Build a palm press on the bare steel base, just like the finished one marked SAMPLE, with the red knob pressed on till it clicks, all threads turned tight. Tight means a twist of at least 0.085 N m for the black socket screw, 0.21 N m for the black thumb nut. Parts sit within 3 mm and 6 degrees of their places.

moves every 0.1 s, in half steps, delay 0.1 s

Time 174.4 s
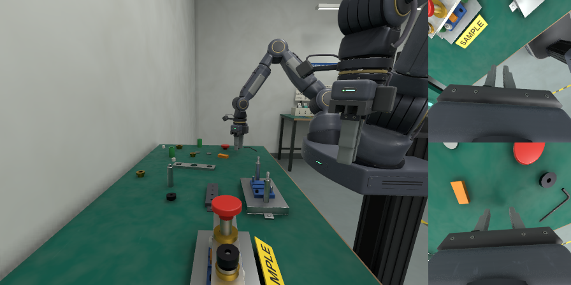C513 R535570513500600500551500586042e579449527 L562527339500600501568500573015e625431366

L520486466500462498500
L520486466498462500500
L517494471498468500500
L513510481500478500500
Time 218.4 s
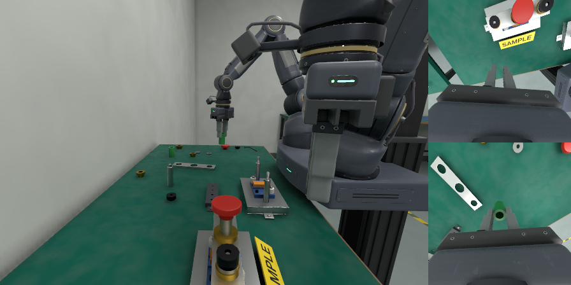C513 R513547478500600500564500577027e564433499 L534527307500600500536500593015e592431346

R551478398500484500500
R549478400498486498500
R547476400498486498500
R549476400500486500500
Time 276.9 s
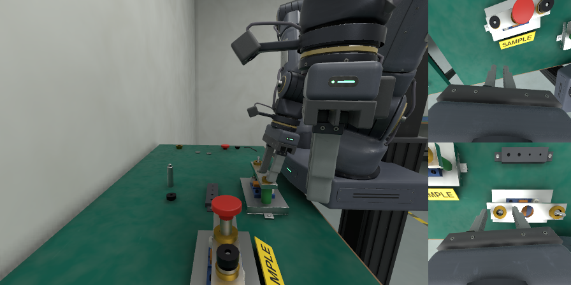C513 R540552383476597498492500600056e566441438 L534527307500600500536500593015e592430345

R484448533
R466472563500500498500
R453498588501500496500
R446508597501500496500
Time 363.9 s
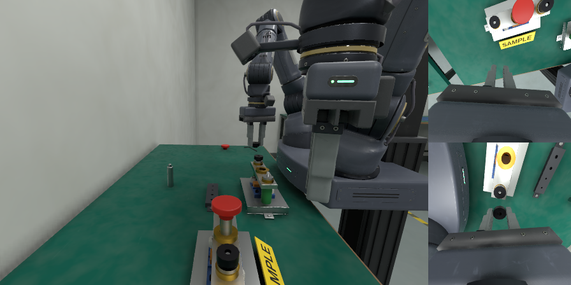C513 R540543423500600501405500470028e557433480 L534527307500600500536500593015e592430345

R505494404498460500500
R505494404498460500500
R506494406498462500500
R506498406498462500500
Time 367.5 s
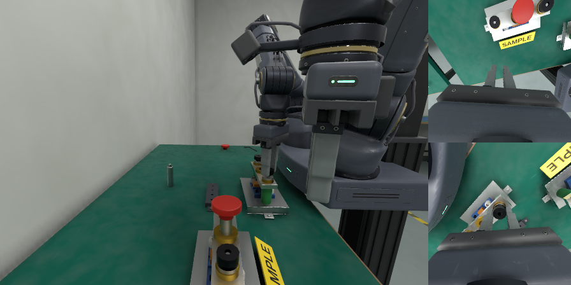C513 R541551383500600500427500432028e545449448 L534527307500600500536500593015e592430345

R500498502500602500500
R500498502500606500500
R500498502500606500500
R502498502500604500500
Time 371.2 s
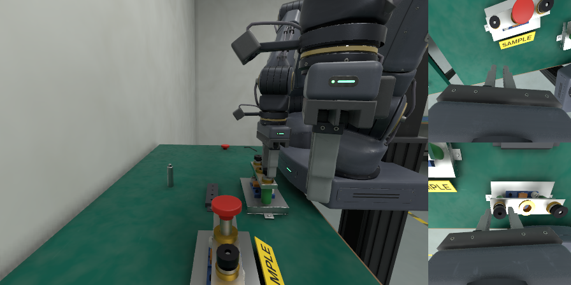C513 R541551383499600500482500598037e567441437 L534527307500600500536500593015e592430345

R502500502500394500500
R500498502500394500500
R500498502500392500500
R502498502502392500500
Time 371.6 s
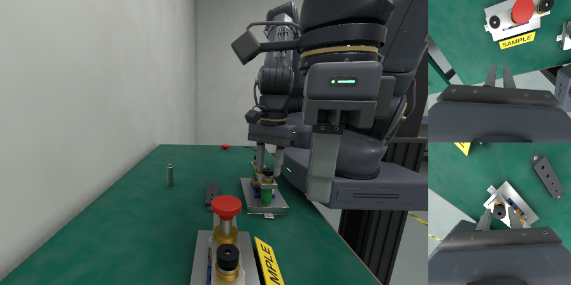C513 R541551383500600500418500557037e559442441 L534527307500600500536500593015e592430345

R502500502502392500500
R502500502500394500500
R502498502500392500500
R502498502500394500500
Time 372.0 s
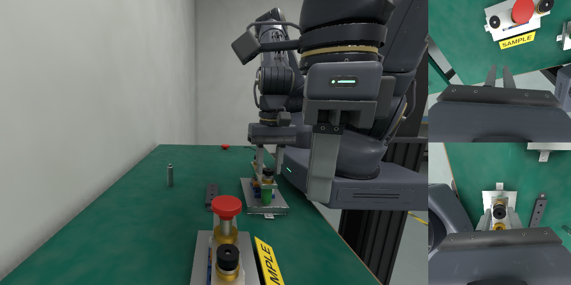C513 R541551383500600500402500481037e551445445 L534527307500600500536500593015e592430345

R502500502500396500500
R500500502500394500500
R501498504500392500500
R502498502500392500500
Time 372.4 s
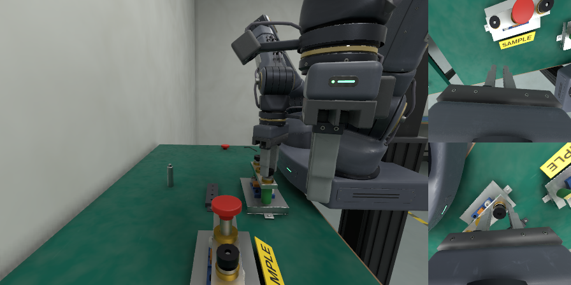C513 R541551383500600500444500417037e543449448 L534527307500600500536500593015e592430345

R502500502500394500500
R502498502500392500500
R502498502500392500500
R502500502500392500500
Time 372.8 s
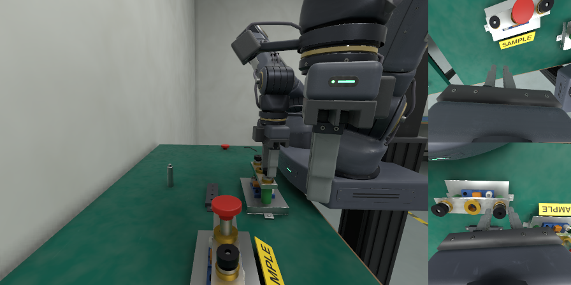C513 R541551383500600500519501402037e537454452 L534527307500600500536500593015e592430345

R500500502500392500500
R500498502500392500500
R502498502500392500500
R502500502500402500500
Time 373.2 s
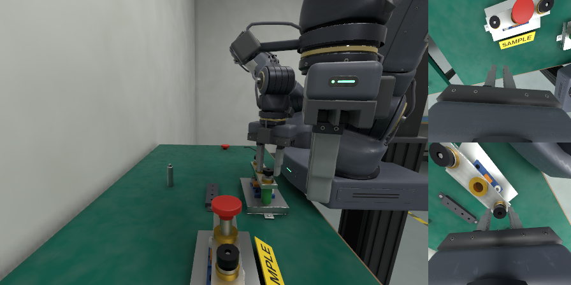C513 R541551383500600500584501446037e531460454 L534527307500600500536500593015e592430345

R502500502500438500500
R502498502500476500500
hold
hold
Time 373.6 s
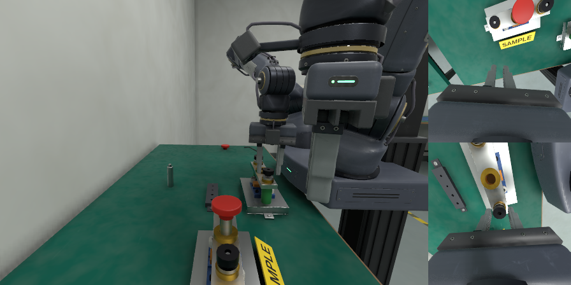C513 R541551383500600501598500481037e529464455 L534527307500600500536500593015e592430345

R500500502498502500463
hold
R503498504500500500500
R503498504
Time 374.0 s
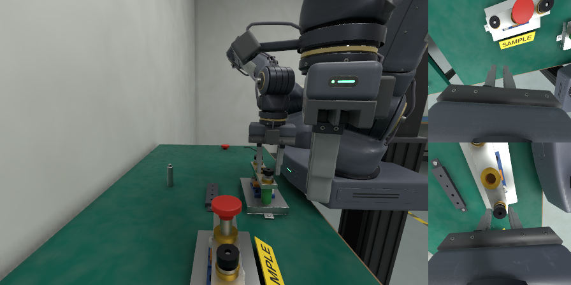C513 R541551383500600500598500480030e528463455 L534527307500600500536500593015e592430345

hold
hold
R501498504500508500500
R501498504500544500500
R501498504500584500500
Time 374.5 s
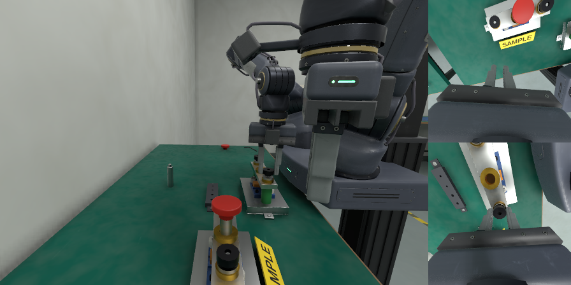C513 R541551383500600500597500475029e529462455 L534527307500600500536500593015e592430345

R503498504500604500500e519478491
R503498504500610500500
R503498504500610500500
R502498502500610500500
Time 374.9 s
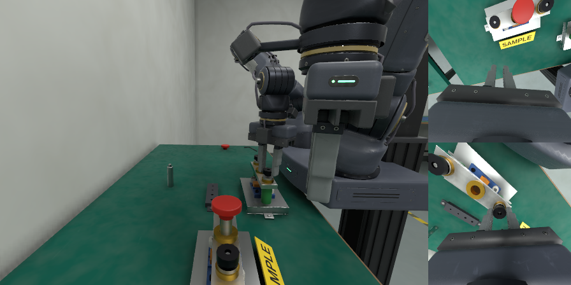C513 R541551383500600500554500416029e534457453 L534527307500600500536500593015e592430345

R502498502500608500500
R502498502500610500500
R502498502500606500500
R502498502500608500500
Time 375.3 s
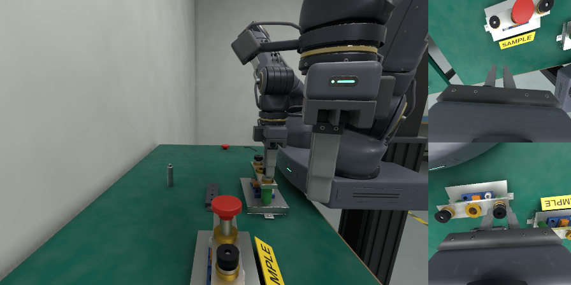C513 R541551383500600500477500403029e540451450 L534527307500600500536500593015e592430345

R502498502500606500500
R502498502500608500500
R502498502500608500500
R502498502500608500500
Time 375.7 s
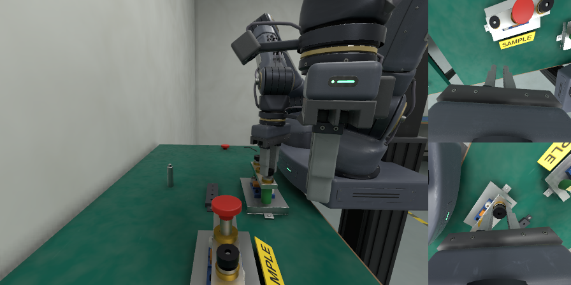C513 R541551383500600500415500447029e547447447 L534527307500600500536500593015e592430345

R502498502500610500500
R500498502500608500500
R500498502500608500500
R500498502500608500500
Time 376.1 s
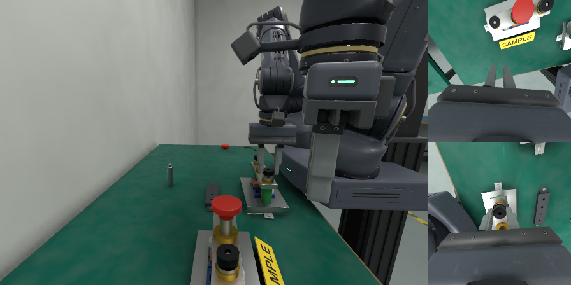C513 R541551383500600500403500525029e555444443 L534527307500600500536500593015e592430345

R500498502500606502500
R500498502500608502500
R500498502500608500500
R500498502500606502500
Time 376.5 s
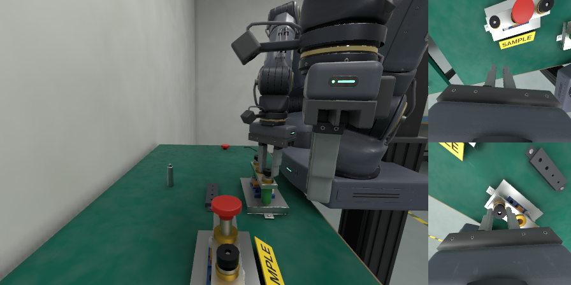C513 R541551383500600500441500581029e561442440 L534527307500600500536500593015e592430345

R500498502500608502500
R500498502500606502500
R500498502500606502500
R500498502500606502500
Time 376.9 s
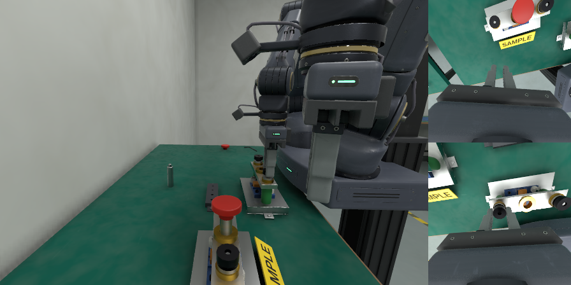C513 R541551383500600500516500599029e569441435 L534527307500600500536500593015e592430345

R500498502500608500500
R500498502500606500500
R500498502500608502500
R500498502500598502500
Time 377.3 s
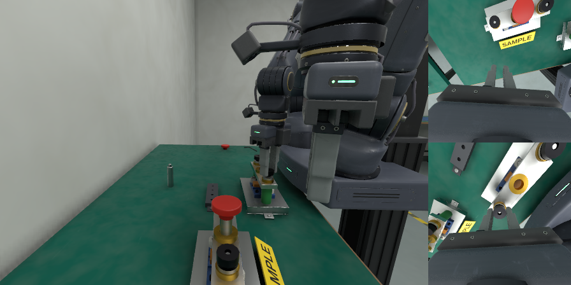C513 R541551383501600500582500557029e577442430 L534527307500600500536500593015e592430345

R500498502500562502500
R501498504500524500500
R501498504500504500500
hold
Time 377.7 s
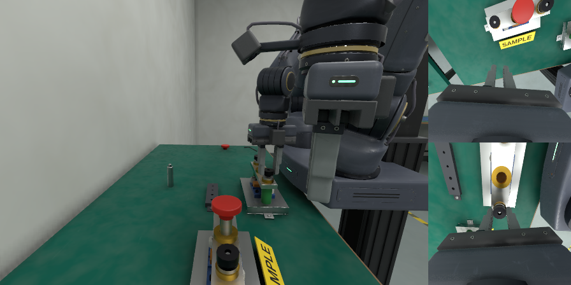C513 R541551383500600500599500513029e583443427 L534527307500600500536500593015e592430345

R500498502500500500510
R500498502500500500508
hold
hold
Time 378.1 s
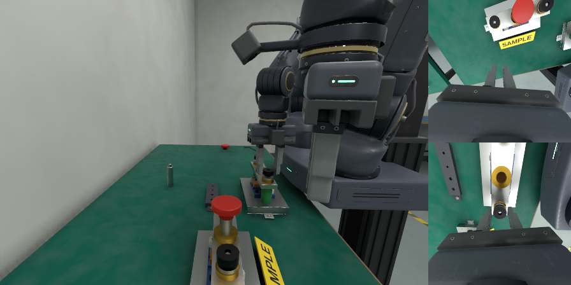C513 R541551383500600500599500513039e583443427 L534527307500600500536500593015e592430345

R503500504500492500500
R503500504500454502500
R502498502500416502500
R502498502500396500500
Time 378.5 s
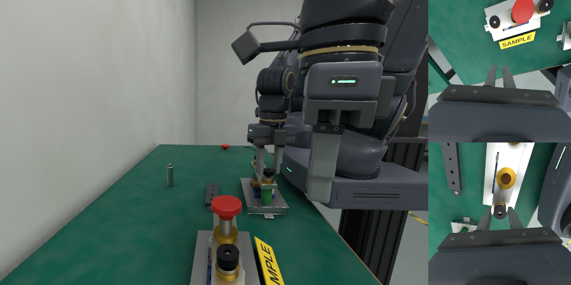C513 R541551383500600500594500535037e581442428 L534527307500600500536500593015e592430345

R500498502500394500500
R502498502500392500500
R502500502500394500500
R502498502500394500500
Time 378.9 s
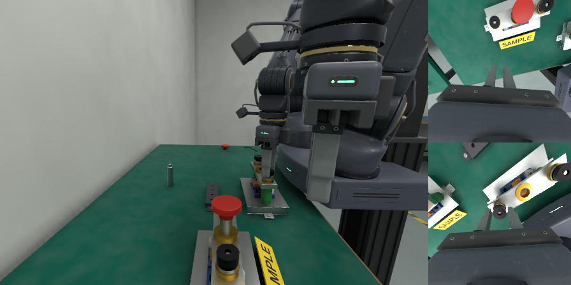C513 R541551383500600500533500594037e571441434 L534527307500600500536500593015e592430345

R502498502500392500500
R502498502500394500500
R502500502500394500500
R502500502500394500500
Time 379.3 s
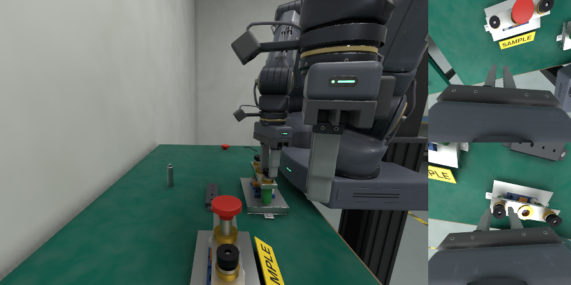C513 R541551383500600500464500593037e565441438 L534527307500600500536500593015e592430345

R500500502500396500500
R500498502500394500500
R503498504500394500500
R502498502500392500500
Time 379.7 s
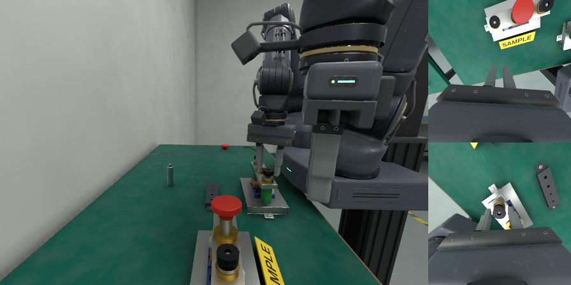C513 R541551383500600500405500531037e554444443 L534527307500600500536500593015e592430345

R502500502500394502500
R502500502500394502500
R502498502500392500500
R502498502500392500500
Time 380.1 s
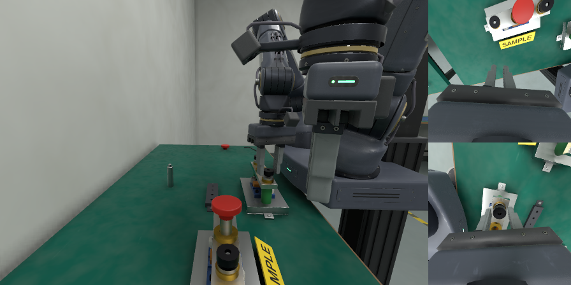C513 R541551383500600500407500463037e549446446 L534527307500600500536500593015e592430345

R500500502500394500500
R503500504500394500500
R502498502500392500500
R502498502500394500500
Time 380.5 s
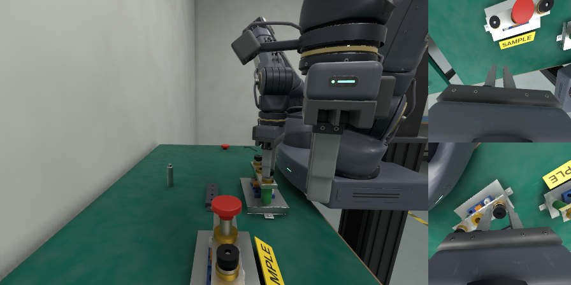C513 R541551383500600500470500405037e540452450 L534527307500600500536500593015e592430345

R500498502500392500500
R500500502500394500500
R502500502500392500500
R502500502500394500500
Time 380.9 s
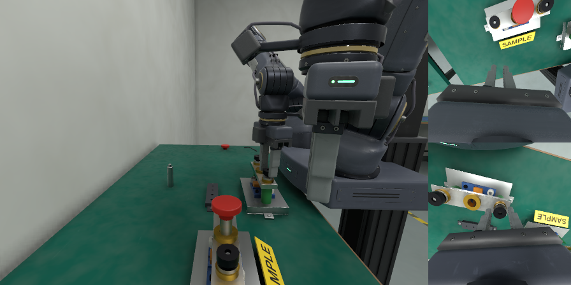C513 R541551383500600500547500412037e534457453 L534527307500600500536500593015e592430345

R502498502498394500500
R502498502498394500500
R502498502500402500500
R500500502500436500500e483524505
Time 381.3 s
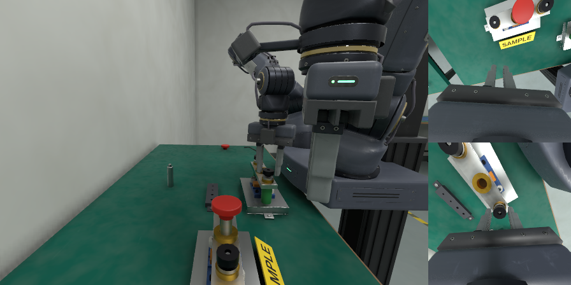C513 R541551383500600500595500470037e529463455 L534527307500600500536500593015e592430345

R502500502500476500500
hold
hold
hold
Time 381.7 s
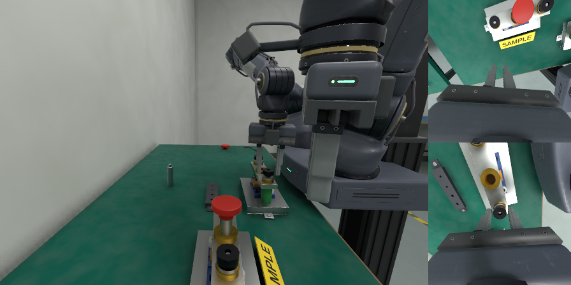C513 R541551383500600500598500480037e528464455 L534527307500600500536500593015e592430345

hold
R500498502500500500463
hold
hold
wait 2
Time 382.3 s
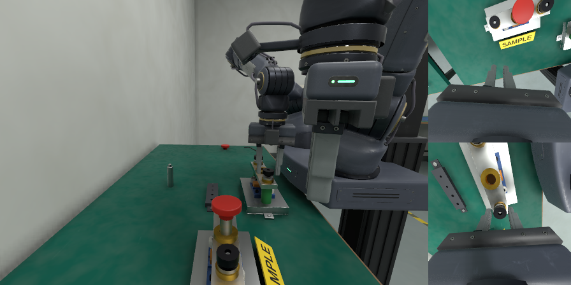C513 R541551383500600500598500480029e528464455 L534527307500600500536500593015e592430345

hold
R500500502500524500500
R500500502500566502500
R500500502500596502500
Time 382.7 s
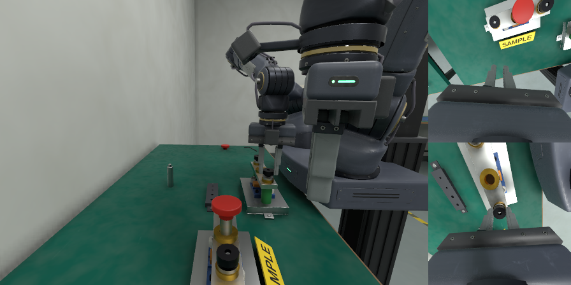C513 R541551383500600500596500474027e528464455 L534527307500600500536500593015e592430345

R500500502500606500500
R500500502500608502500
R500500502500608502500
R500500502500608502500
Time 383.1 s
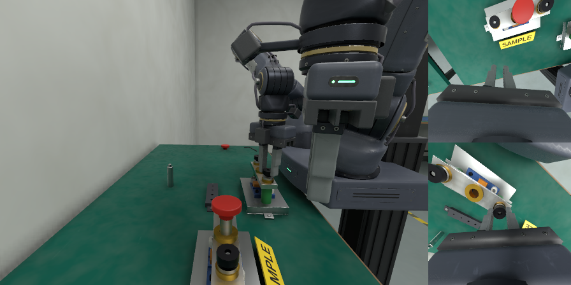C513 R541551383500600500554500416027e533458453 L534527307500600500536500593015e592430345

R500500502500608502500
R500500502500606502500
R500500502500608502500
R500500502500608500500e528480487
